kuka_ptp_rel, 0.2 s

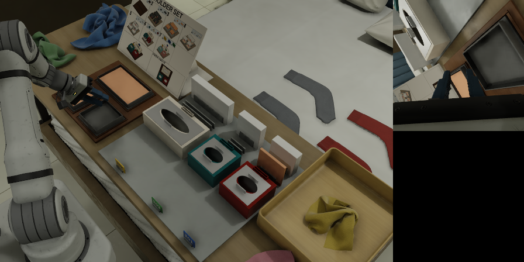R joints -63 46 102 -62 56 -123, 446 406 113, 64 -35 -69, -54 44 -72, 28. Torso joints 537. Camera 32 -579 1145, 43 49 -76, 76 -66 0

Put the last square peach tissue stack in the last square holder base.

PTP_REL {A1 4.95, A2 -1.35, A3 1.00, A4 4.43, A5 0.54, A6 0.99}
